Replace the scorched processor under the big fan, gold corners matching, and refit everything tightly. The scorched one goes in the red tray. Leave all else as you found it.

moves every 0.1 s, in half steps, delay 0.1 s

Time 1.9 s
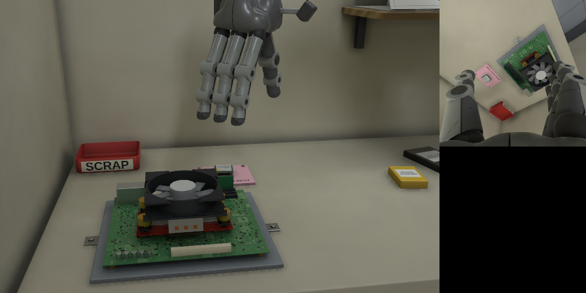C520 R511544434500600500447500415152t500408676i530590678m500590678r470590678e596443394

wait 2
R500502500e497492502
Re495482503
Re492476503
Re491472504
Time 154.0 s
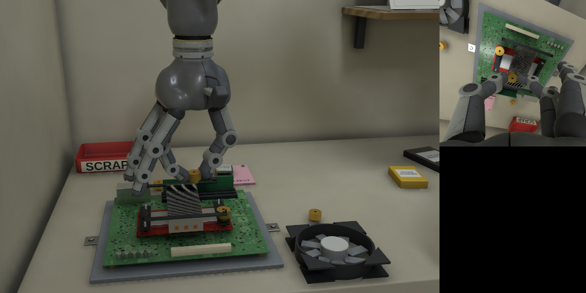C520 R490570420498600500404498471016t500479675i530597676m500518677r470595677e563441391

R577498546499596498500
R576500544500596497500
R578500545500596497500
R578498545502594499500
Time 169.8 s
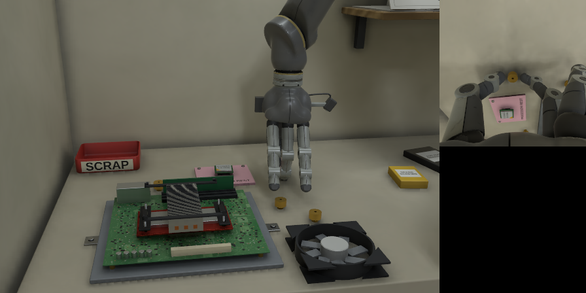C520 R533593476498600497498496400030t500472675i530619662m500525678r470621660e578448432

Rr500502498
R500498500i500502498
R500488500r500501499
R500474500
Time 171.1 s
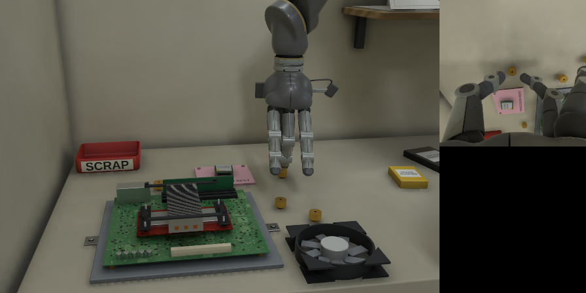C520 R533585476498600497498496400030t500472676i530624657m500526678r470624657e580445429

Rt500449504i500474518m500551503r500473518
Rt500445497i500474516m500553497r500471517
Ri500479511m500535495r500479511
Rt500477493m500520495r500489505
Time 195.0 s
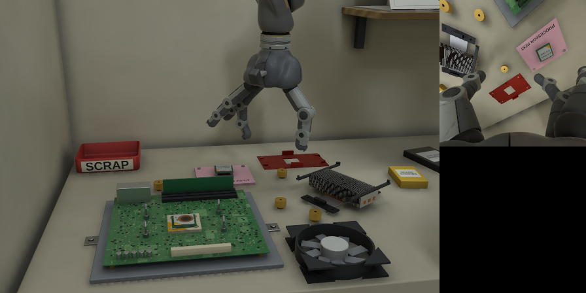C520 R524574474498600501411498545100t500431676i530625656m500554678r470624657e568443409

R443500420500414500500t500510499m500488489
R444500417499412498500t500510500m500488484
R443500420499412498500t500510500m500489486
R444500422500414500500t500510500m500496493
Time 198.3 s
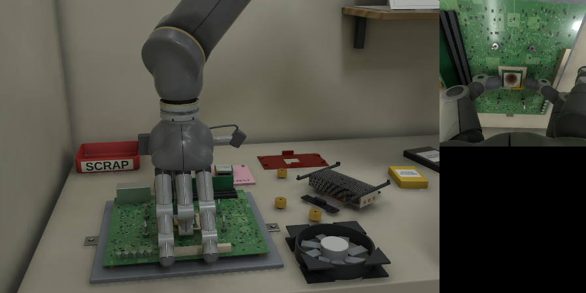C520 R484592417500600500513500401040t500467658i530625657m500530660r470625657e553454404

hold
Rt500504500m500495500
Rt500499499i500499501m500499499r500499501
R502500499t500501498i500494505m500496498r500496503
Ri500493506m500496498r500493506
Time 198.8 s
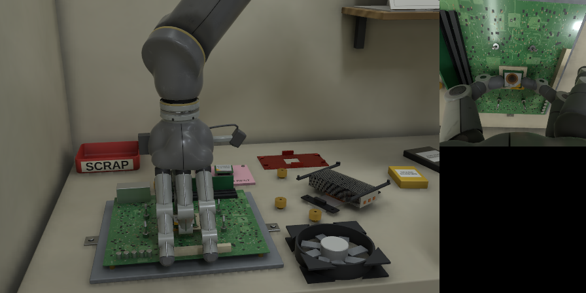C520 R484592417500600500513500401032t500471659i530625657m500526660r470625657e553454404

Rt500503499i500493506m500495499r500493506
Ri500492506r500492506
Ri500492506r500492506
Rt500504499i500492506m500495498r500492506
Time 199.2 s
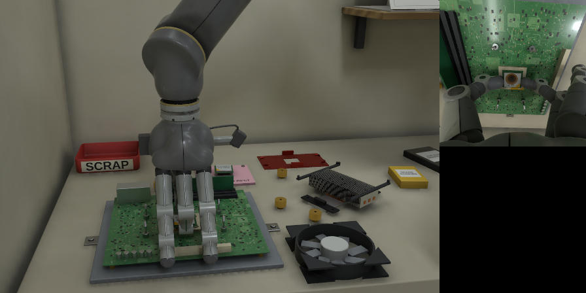C520 R484592417500600500513500401032t500470658i530617663m500526660r470617663e553454404

Ri500492505r500492505
R500494500i500493505
R500486500
R500476500i500495503r500495503
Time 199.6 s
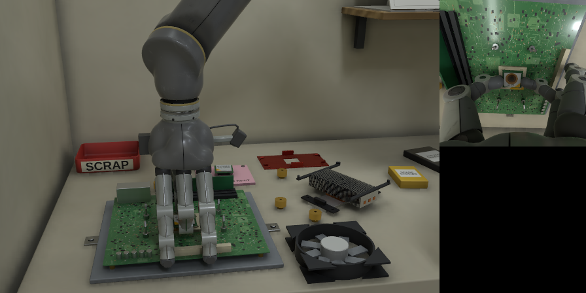C520 R484592417500600500513500401032t500471658i530607670m500526660r470607670e553453404

R500464500i500499500r500495503
R498448504498500501500
R492436513i500499500r500497501
R478450538496504505500i500497502
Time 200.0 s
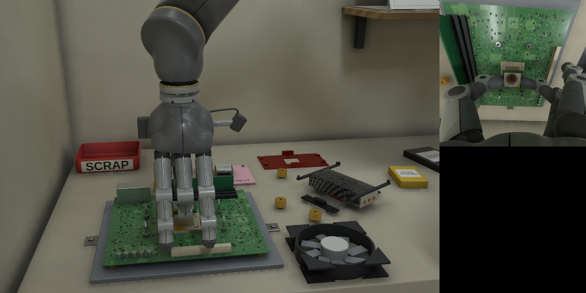C520 R484584417499600499513500401032t500471658i530604672m500526660r470602673e557449403

R461472562494508512500
R449494583492512516500
R442500595491512519500
R442504598491512519500
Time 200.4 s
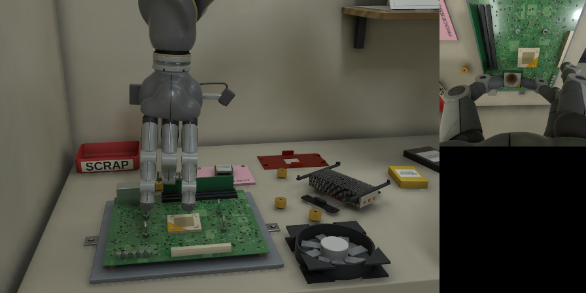C520 R476576429492600496508496400032t500471658i530602674m500526660r470600673e559450411

R441504596492514520500i500501499
R441504596493514522500e493548556
R441502596493512522500e492554555
R439504597493512522500i500499500
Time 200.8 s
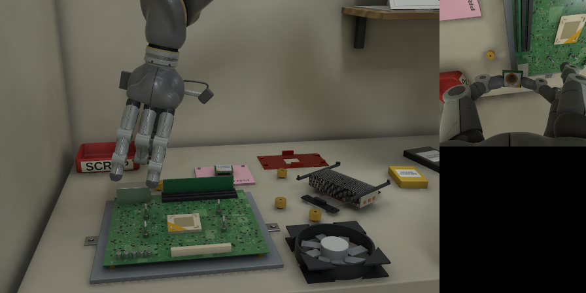C520 R462577451477597491499490400032t500471658i530602673m500526660r470600673e557461424

R439504597493514522500
R441504596496514522500
R439504594496512522500
R443504592496512522500
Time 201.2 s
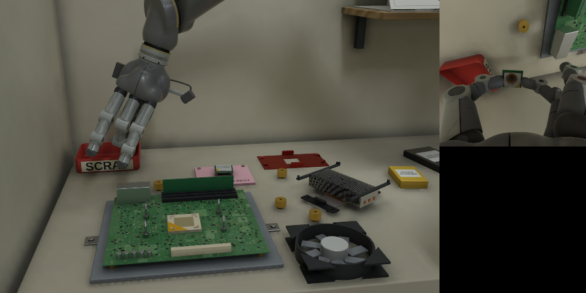C520 R448577472462592489491485402032t500471658i530601673m500526660r470600673e555476436

R449506583497512520500
R461504562499510516500
R472502540501506512500
R485500520
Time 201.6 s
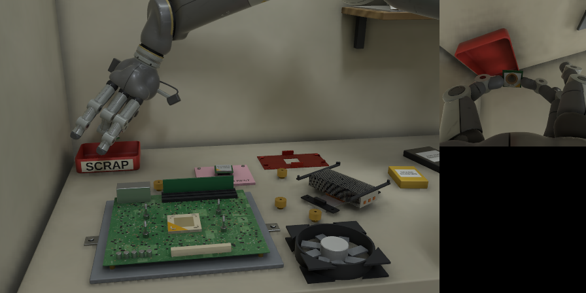C520 R437578490450586490485480403032t500471658i530601673m500526660r470600673e552496443

hold
hold
hold
hold
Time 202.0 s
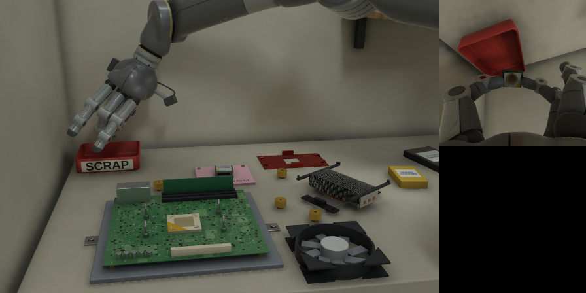C520 R435578493448585491485480403032t500471658i530601673m500526660r470600673e551500443

R503514500495512503500
R507528503491520504500
R507532503494514502500
R504534502
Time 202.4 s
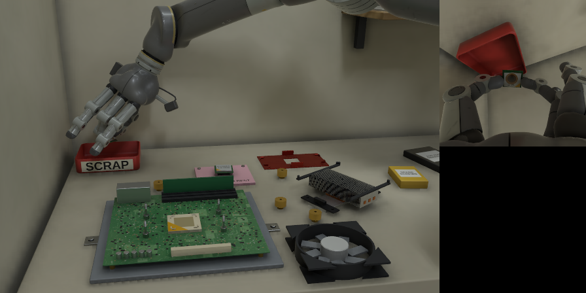C520 R436581493446583492478476405032t500471658i530601673m500526660r470600673e553498444

R502536499
R500532500
R500524500
R500518500
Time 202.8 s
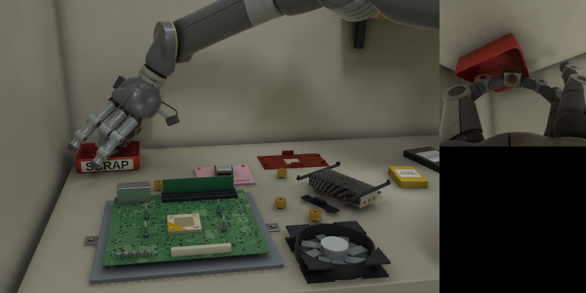C520 R436588493445583493476476406032t500471658i530601673m500526660r470600673e552501445

R500508500
hold
R500498500498500501500
hold
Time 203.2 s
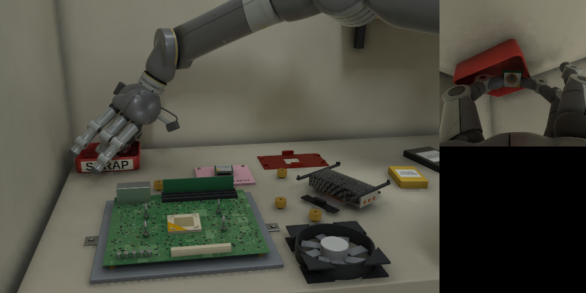C520 R436591493445583493476476406032t500471658i530601673m500526660r470600673e552503445

hold
hold
Rt500502500m500497499
Rt500499500m500499500
Rt500498500m500502500
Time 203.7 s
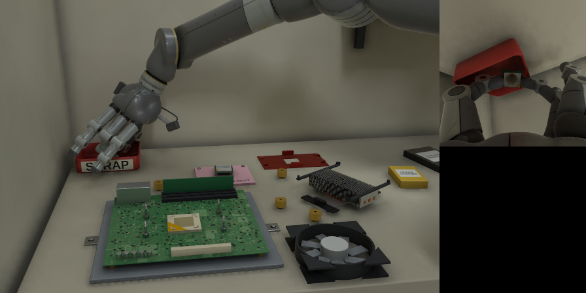C520 R436591493445583492476475406032t500471658i530601673m500526660r470600673e552503446

Rt500497500m500503500
Ri500504498m500504500r500504498
Ri500514492r500513492
Ri500518488r500518488
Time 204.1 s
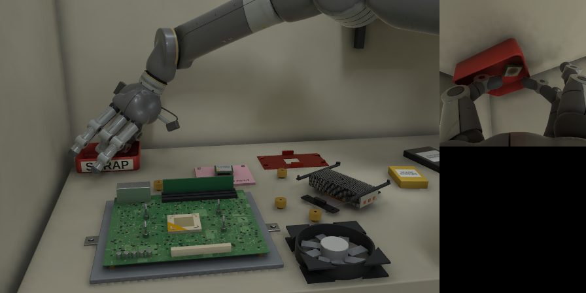C520 R436591493445583492476475406036t500469658i530601673m500528660r470601673e552503446

Rt500500499i500516489r500517488
Ri500512491r500512491
Ri500507494
Ri500504496r500505497
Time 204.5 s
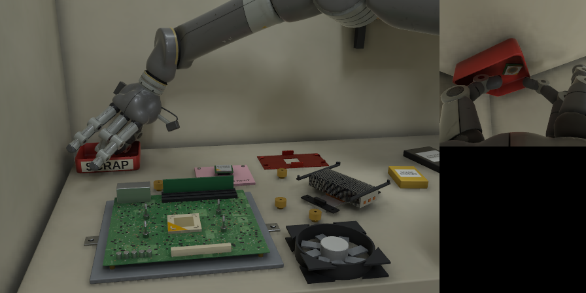C520 R436591493445583492476475406038t500468658i530620661m500529660r470620661e552503446

Ri500502498
hold
R500492500t500499500m500501499
R500478500
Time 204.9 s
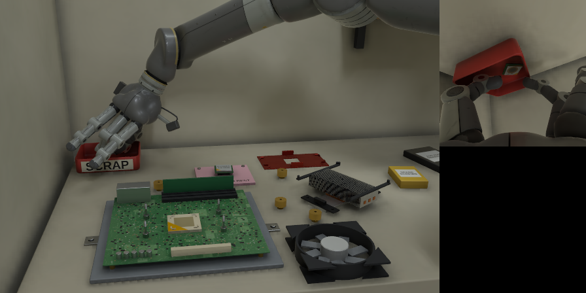C520 R436591493445583492476475406038t500468658i530624657m500529660r470624657e552503446

R501466502m500501500
R503460500
R502458499
R499452498
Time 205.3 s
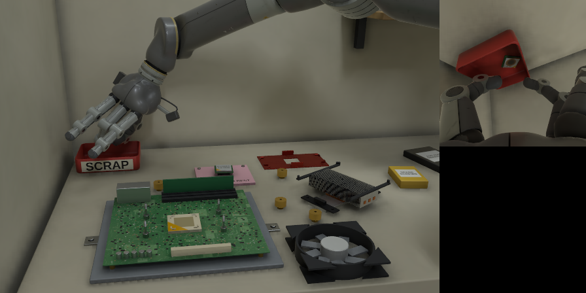C520 R436584493445583492476475406040t500468658i530625657m500530660r470624657e553499445

R512452496500506497500
R533456491500518490500
R560468484500532483500
R580488478499544478500
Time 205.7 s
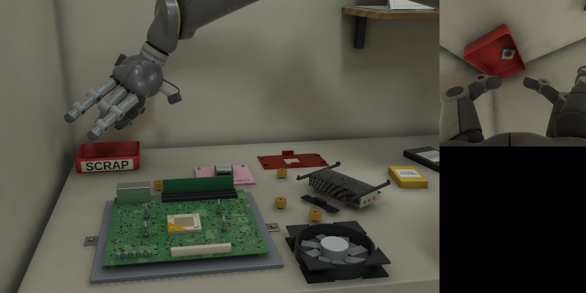C520 R440574492447585496469476408040t500467658i530625657m500530660r470624657e555487443

R594500477497550475500e501404428
R601502477492554471500
R607500478491558470500
R607502478488560472500
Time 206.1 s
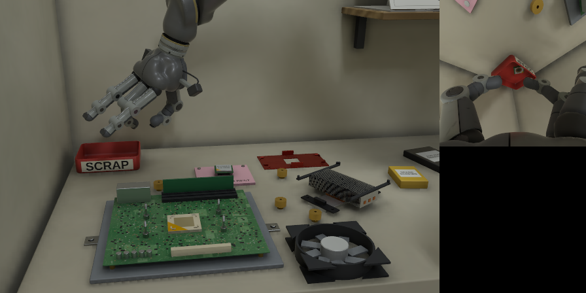C520 R460573487464593510434482427040t500467658i530625657m500530660r470624657e557465429

R607502478483560473500
R607504478481560474500
R603506479481556477500
R588514482480548482500
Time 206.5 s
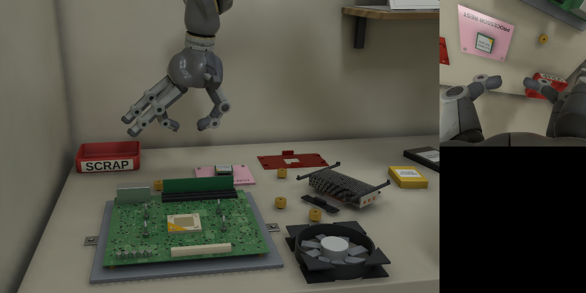C520 R485574483487599510406491467040t500467658i530625657m500530660r470624657e558456419

R567524487484536487500
R540544494489520491500
R517554496494508495500
R504550499
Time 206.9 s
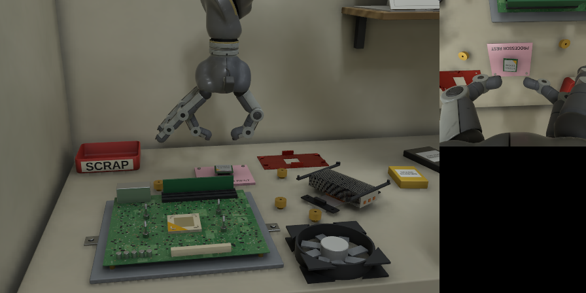C520 R500579480497600501400497495040t500467658i530625657m500530660r470624657e558456419

R500538500
R500518500
hold
hold
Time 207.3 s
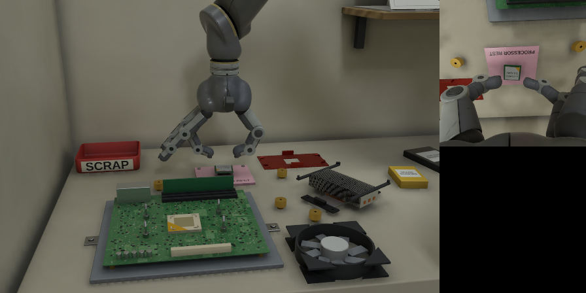C520 R501588479499600499400499495040t500467658i530625657m500531660r470624657e556460421

hold
hold
R500516500501502502500
R500530500
R500536500
